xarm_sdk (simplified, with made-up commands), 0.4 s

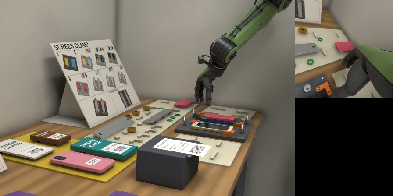R 133 -488 65, 2 1 -100, -14 -99 -2, 63, tips 15 8 125, 24 86 125, 7 86 125, -10 40 66. Base. Camera 849 687 345, -38 -90 -20, -93 38 4
arm.set_servo_cartesian([133.3, -488.4, 64.9, -179.0, -1.0, -8.2])
arm.set_gripper_position(560)
arm.move_thumb(14.8, 8.0, 124.9)
arm.move_index(23.9, 86.3, 125.3)
arm.move_middle(6.5, 86.1, 125.4)
arm.move_ring(-9.9, 40.5, 66.1)
base.move(0.0, 0.0, 0.0)

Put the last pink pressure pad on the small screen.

arm.set_servo_cartesian([132.5, -547.4, 64.5, -178.0, -1.1, 9.5])
arm.set_gripper_position(561)
arm.move_thumb(14.9, 7.7, 124.9)
arm.move_middle(6.5, 85.9, 125.4)
arm.move_ring(-9.9, 40.5, 66.2)
